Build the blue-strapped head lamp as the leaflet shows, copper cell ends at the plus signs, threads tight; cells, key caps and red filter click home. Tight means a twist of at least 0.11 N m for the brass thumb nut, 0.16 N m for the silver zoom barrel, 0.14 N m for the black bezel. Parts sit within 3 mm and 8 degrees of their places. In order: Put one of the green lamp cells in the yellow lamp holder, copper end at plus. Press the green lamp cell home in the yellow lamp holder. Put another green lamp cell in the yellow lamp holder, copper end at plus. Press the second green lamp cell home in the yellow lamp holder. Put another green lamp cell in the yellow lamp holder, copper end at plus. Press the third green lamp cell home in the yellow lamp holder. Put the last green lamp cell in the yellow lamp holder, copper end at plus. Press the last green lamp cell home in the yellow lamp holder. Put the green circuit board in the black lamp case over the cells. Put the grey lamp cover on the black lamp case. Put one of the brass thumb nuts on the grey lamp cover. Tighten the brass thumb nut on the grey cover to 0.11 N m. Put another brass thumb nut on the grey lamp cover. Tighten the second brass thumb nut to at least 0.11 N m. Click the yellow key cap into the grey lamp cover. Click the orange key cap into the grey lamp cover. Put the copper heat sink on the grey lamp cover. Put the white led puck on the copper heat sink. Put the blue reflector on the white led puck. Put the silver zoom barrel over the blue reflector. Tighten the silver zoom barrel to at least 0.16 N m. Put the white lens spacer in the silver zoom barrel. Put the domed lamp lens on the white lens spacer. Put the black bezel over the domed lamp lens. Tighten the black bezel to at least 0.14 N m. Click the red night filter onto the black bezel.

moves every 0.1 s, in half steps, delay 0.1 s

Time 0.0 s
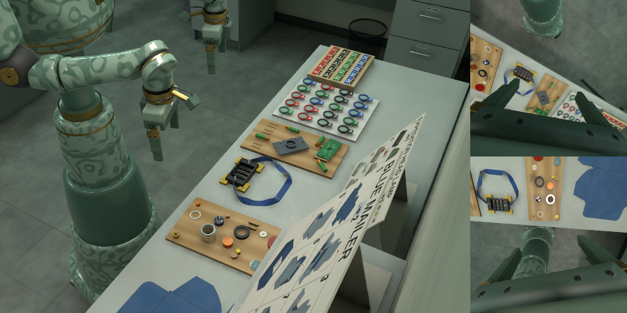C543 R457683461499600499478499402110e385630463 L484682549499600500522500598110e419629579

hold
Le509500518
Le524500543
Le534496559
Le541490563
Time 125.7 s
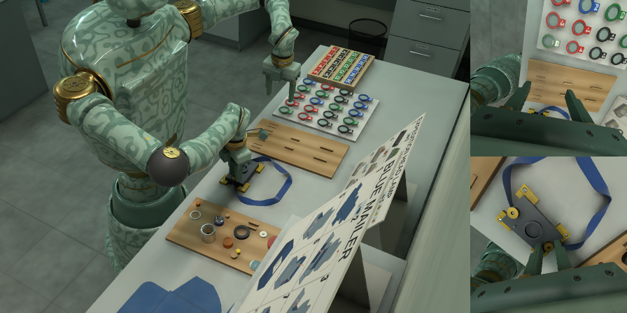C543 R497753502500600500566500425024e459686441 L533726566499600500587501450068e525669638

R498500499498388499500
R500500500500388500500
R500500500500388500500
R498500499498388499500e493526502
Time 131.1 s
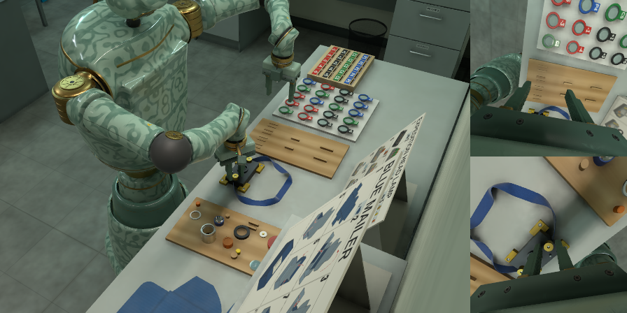C543 R497753501500600500408500462024e462674443 L533726566499600500587501450068e525669638

R498498499500502500500
R498498499501494498500
R500500500501460498500
R499500502500424500500e495524496
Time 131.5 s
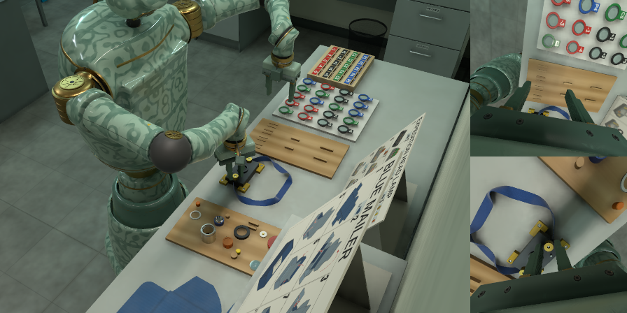C543 R497753501501600500413501451024e462674443 L533726566499600500587501450068e525669638

R499498502500404500500
R498500499500396500500
R498500499498394499500
R500500500498394499500
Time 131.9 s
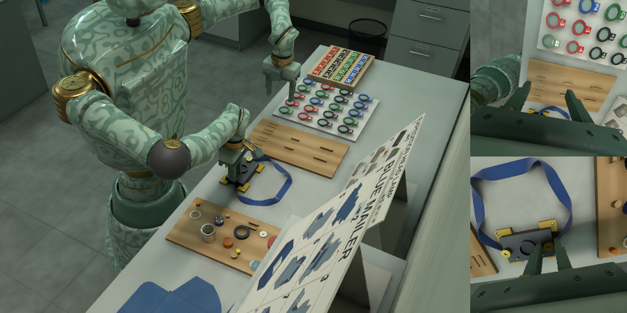C543 R497753501500600500471500404024e461679442 L533726566499600500587501450068e525669638

R499500502500392500500
R500500500500392500500
R498500499500392500500e492528498
R498498499500392500500
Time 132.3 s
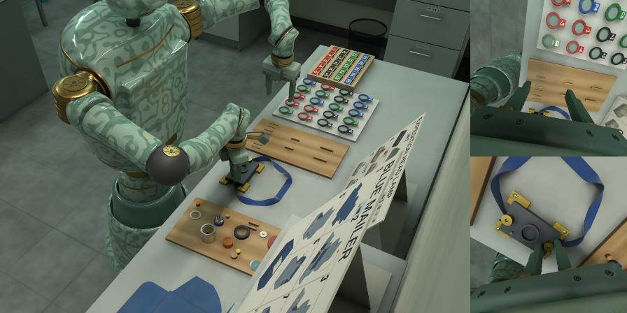C543 R497753501500600500551500414024e459684441 L533726566499600500587501450068e525669638

R500500500499392497500
R499500502499394497500
R499500502500394500500
R498500499500392500500
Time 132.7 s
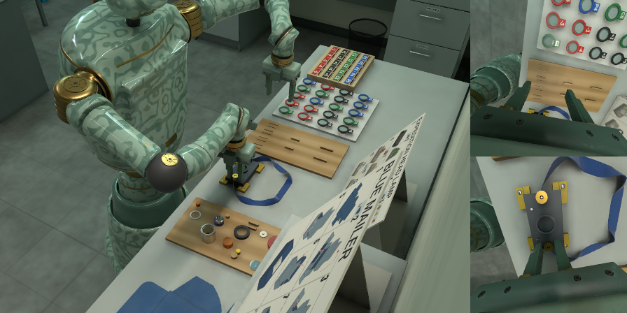C543 R497753502500600500598500478024e458689441 L533726566499600500587501450068e525669638

R498500499500392500500e494526500
R498498499498392499500
R500500500499392497500
R500500500501394498500
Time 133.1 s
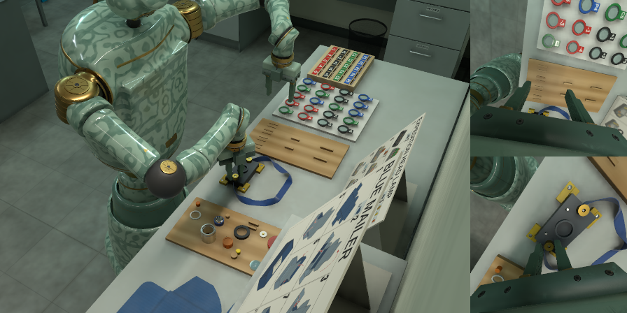C543 R497753501500600500582500557024e457694442 L533726566499600500587501450068e525669638

R500500500500394500500
R499498502498392499500e494526506
R499500502498392499500
R498500499500394500500
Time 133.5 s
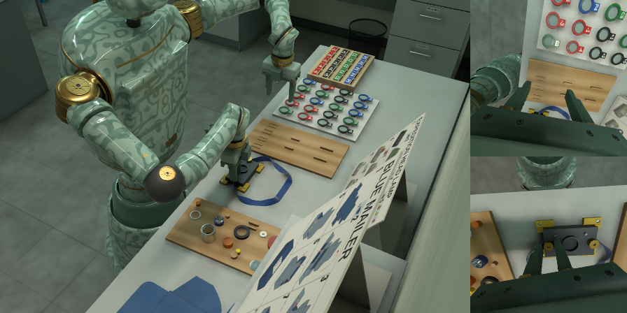C543 R497753502500600499515501599024e456699443 L533726566499600500587501450068e525669638

R498500499500406500500
R500500500501424498485
R500498500501454498500
hold
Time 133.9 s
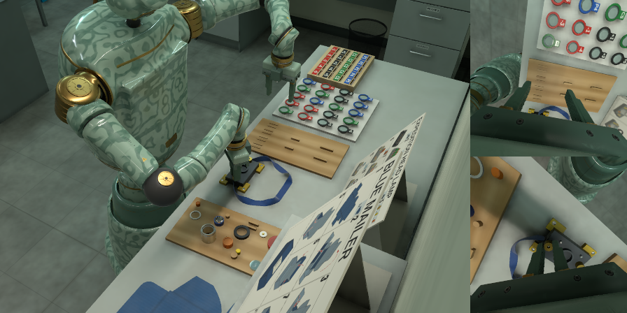C543 R497753501500600500460500592016e454702443 L533726566499600500587501450068e525669638

hold
hold
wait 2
R499500502500538500500
R499500502500578500500
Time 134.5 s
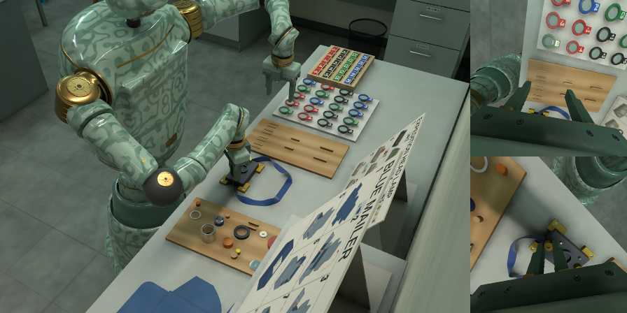C543 R497753501500600500463500593016e455701443 L533726566499600500587501450068e525669638

R499500502500598500500e505484497
R500500500500604500500
R500500500502606501500
R500500500502606501500
